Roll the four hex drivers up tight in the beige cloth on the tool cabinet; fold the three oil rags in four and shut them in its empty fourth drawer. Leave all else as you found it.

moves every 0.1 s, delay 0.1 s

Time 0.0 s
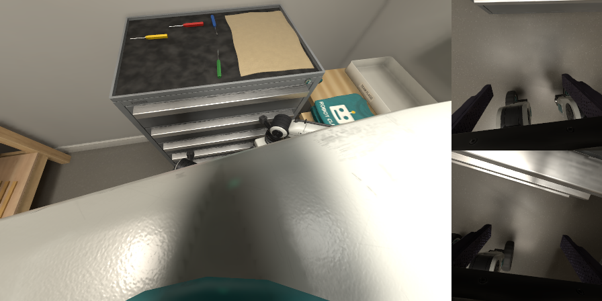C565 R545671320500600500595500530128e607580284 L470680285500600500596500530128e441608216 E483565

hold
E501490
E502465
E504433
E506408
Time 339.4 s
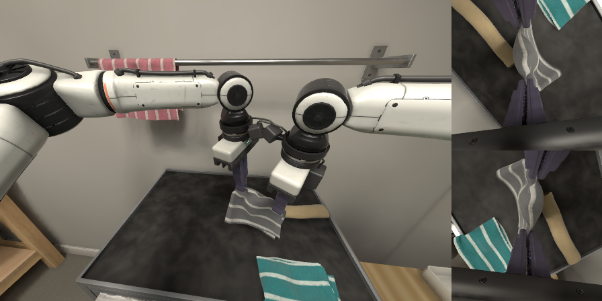C528 R536578316502597522556480581004e601511262 L513576331512598516449520417003e432509306 E515528

R525500494505484496500 L516500480505485497500
R525500493506484495500e524503478 L517500478506485497500
R525500492506484495500e524503476 L517500477505485497500
R524500491505484496500 L517500476505485497500
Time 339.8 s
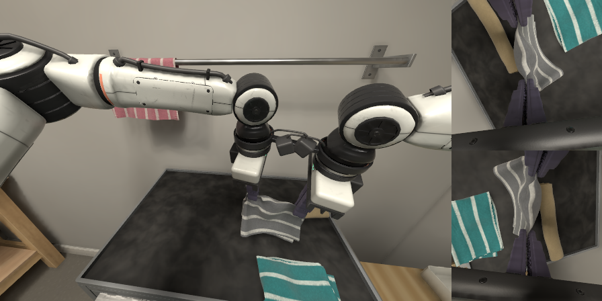C528 R547578313501595531533470590004e612513252 L520575322511595528470530409003e439502302 E515528

R522500491505484496500 L517500476505486497500
R517500493504488497500 L513500482504489497500
R510500496502493498500 L507500489502493498500
R504501498 L503500496
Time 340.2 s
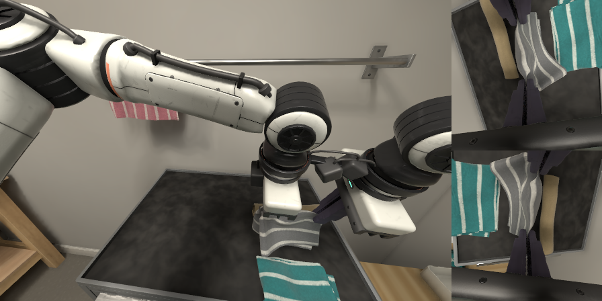C528 R556578310499592538513462592004e620517244 L526576313509593536488537408003e447497299 E515528

L500501499500499500500
R500500500
L500500500
hold
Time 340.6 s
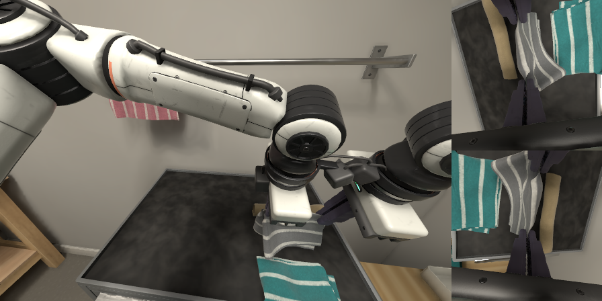C528 R556578309499593538511463592004e620517243 L527576312509593536490537408003e448497299 E515528

R500500500501499500500
hold
R500500500500500500500
hold
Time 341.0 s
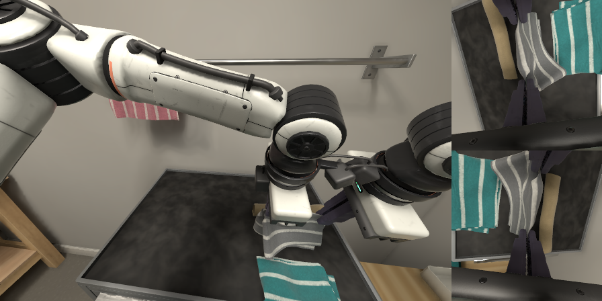C528 R556578309499592539510462592004e621518243 L527576313509593536490537408003e448497299 E515528

hold
hold
hold
hold
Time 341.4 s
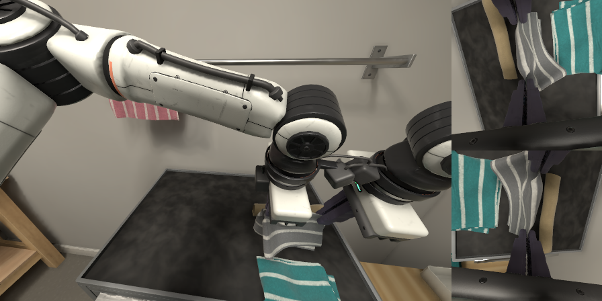C528 R556578309499592538511462592004e621518243 L527576313509593536490537408003e448497299 E515528

hold
hold
hold
hold
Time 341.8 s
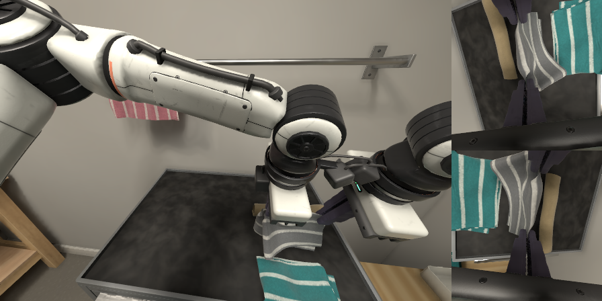C528 R556578309499592538511462592004e621518243 L527576313509593536490537408003e448497299 E515528

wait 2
R498500502499498500500 L498499500499497500500
R496499506499494500500 L495499499499494500500
R491499511497489500500 L491499498497490501500
R487499514496486500500 L488499497496486501500
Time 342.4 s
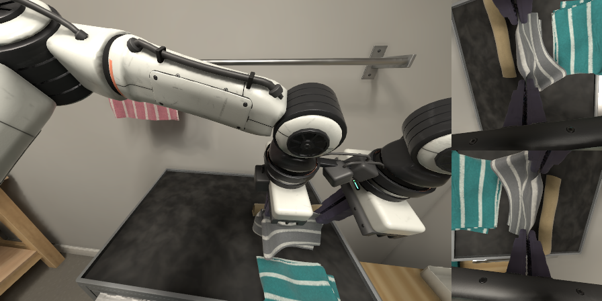C528 R555578311496593537505464593004e619518246 L525575312506593536495536407003e448497298 E515528

R485499516496484500500 L487498497495484501500
R485499514496484500500 L486498495495483502500e501496496
R485499511496484500500e488499515 L487498494495483502500e501495496
R484499508496484500500 L488499493496484501500
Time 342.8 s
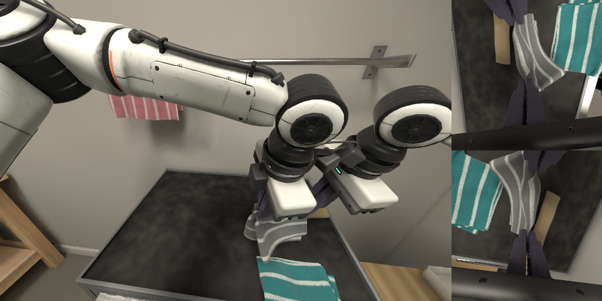C528 R549577317490595529485470594004e616519251 L520575311498595530515530406003e448496297 E515528

R483499505496483499500 L488500493495484501500
R483500502496483499500 L488501493495484500500
R483500500496484498500 L488501491495484499500
R482501499496485497500 L488500488495484498500
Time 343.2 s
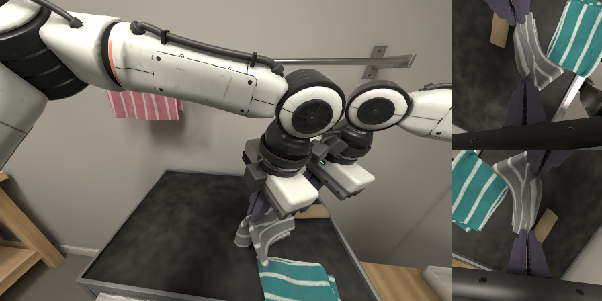C528 R541577319484597518459477588004e608519260 L514575307490597520541523411003e447495297 E515528

R480501499496484497500 L488500485495483498500
R480500499495484497500 L488500484494483498500e490496497
R481500498495484497500 L490500483494484498500
R480501498496484497500e478498514 L491500483495484498500
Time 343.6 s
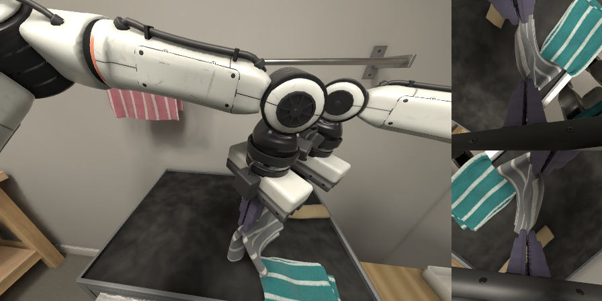C528 R533577318486599507438485577004e599519267 L509575301490599510562514423003e442494296 E515528

R481501498496484497500e477497513 L492501483495484498500
R482501498496484497500 L494501483495484498500
R483502498496484497500 L497501484495484498500
R485502498497484496500 L499501486496484497500
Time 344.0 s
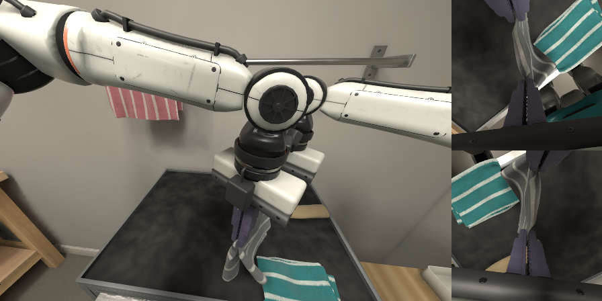C528 R525577318489599499422492562004e591519272 L507575294491600501578508438003e439493296 E515528

R486502496498484496500 L500502487496484496500
R486503495499484496500 L500503487497484496500
R487504494499484496500 L500504487497483496500e491495495
R488505493499484496500 L501505488497483496500
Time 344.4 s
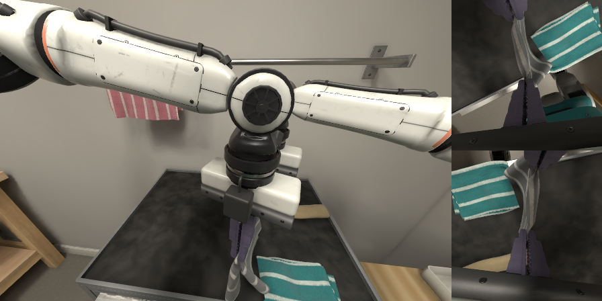C528 R518579315497600493408500538004e579520277 L506576287498600494592500461003e434492294 E515528

R489505492499484496500 L501505488497484496500
R489506491499485496500e483498504 L501506488497485496500
R492505493499488497500 L501504491498488497500
R495502496499493498500 L501502495499493498500
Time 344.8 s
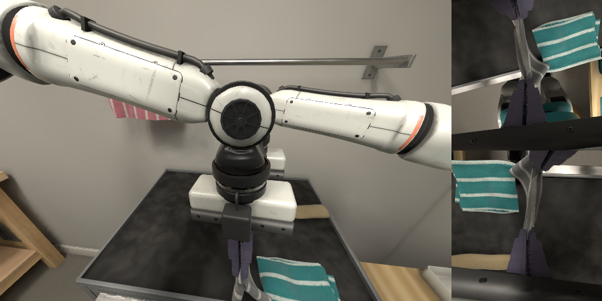C528 R514581312505600492402506518004e574519278 L507578282505599491598493482003e431492293 E515528

R498501498499497499500 L501501498499497499500
hold
hold
hold
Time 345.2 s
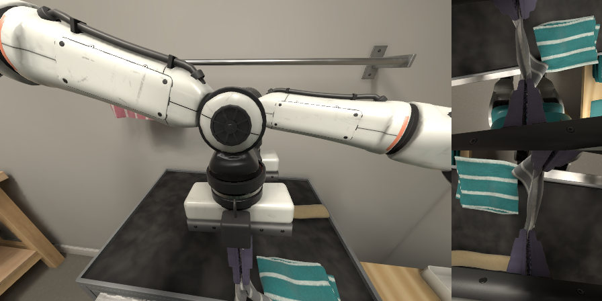C528 R512582311507599491401508511004e572519279 L507579281507599490599491489003e430491293 E515528

hold
hold
hold
hold
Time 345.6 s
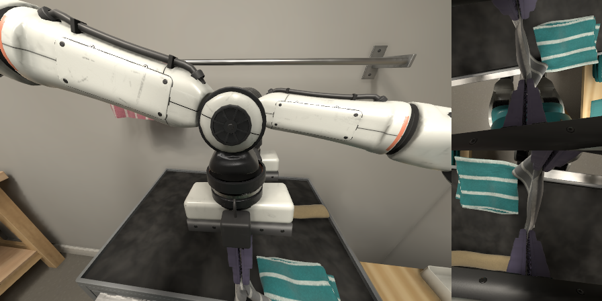C528 R512582311507599491401508512004e572519279 L507579281507599490599491489003e430491293 E515528

hold
R500502502 L500503502501500500500
R500505505 L499506504
R498510508 L498510507502499500500
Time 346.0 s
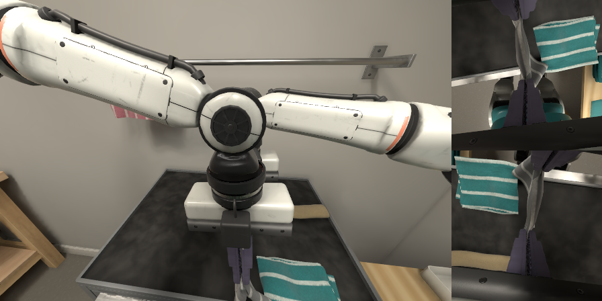C528 R512582311507599491401508512004e572520279 L507579282507599490599492489003e430491293 E515528

R496513510 L497514510503499500500
R494514508 L494515508
R492513504 L491514504501500500500
R488513502501500501500 L487513502
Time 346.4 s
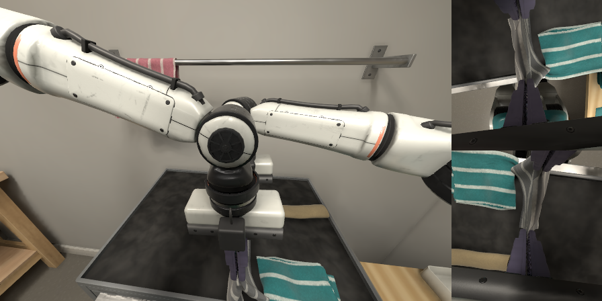C528 R510588315507599490401508512004e568524281 L505586285507600493599492489003e429493294 E515528

R485512502 L484512501500500501500e491501499
R483512501 L482512501
R482512500500499501500 L482512500
R484511500 L484511500500500501500
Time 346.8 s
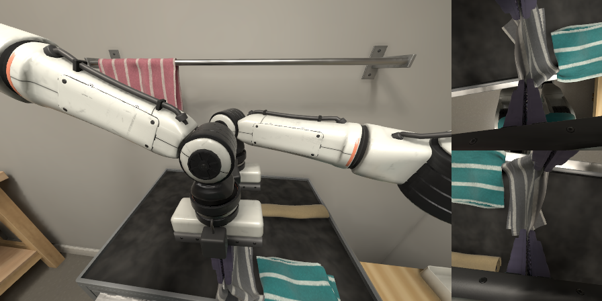C528 R505593316506599491401507512004e564526282 L499590285506600493599493489003e425494294 E515528

R486511500501500501500e490502501 L486511500
R487511500 L487511499500500502500
R487509500500500501500 L487510499
R488510500 L487510499499500501500
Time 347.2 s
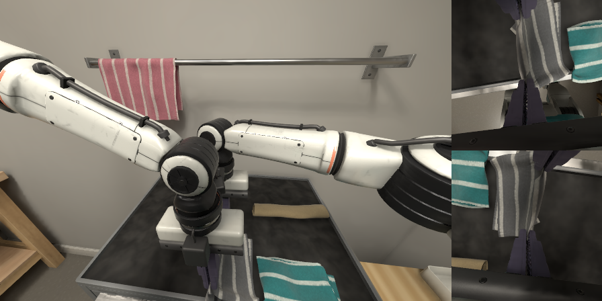C528 R498598315505600492401506512004e559528282 L492595285505600493599494489003e421496295 E515528

R488510501500500501500 L487510500
R488510500 L487510500499500501500
R489509499501500501500 L488510499
R489509499 L489510499
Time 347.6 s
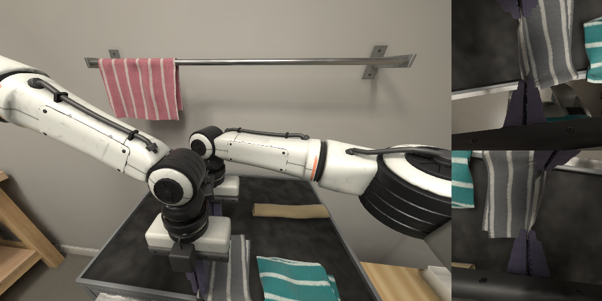C528 R492603315504600491401505512004e554532283 L486600285504600492599495489003e416499295 E515528

R489508500 L489509499499500501500
R489508500500499501500 L489508499
R490508499 L490508499499500501500
R493506499500500501500 L493506499e495508503
